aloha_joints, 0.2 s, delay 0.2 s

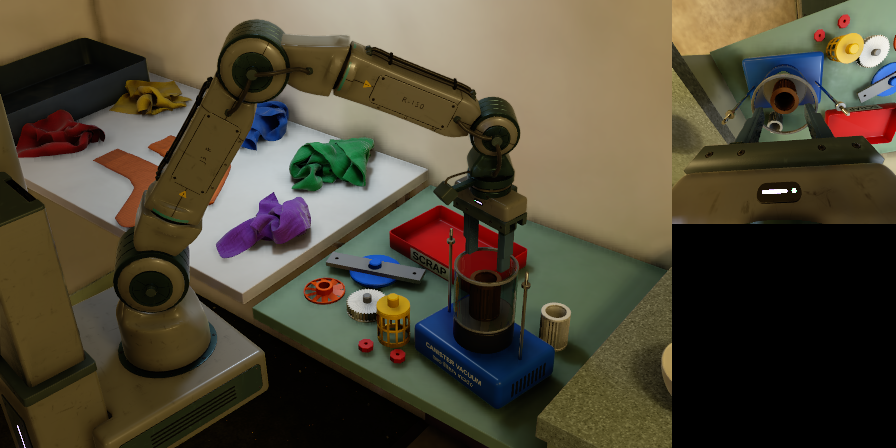R joints 33 25 -9 90 4 65 -39, 465 -351 1010, 0 -1 -100, 7 100 -1, 58. Torso joints 470. Base. Camera -426 -1059 1792, 54 65 -54, 75 -66 -5
[0.580, 0.441, -0.162, 1.570, 0.067, 1.126, -0.686, 0.53, 0.470, 0.000, 0.000, 0.000]

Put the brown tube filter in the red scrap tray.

[0.581, 0.486, -0.157, 1.631, 0.076, 1.021, -0.690, 0.53, 0.470, 0.000, 0.000, 0.000]
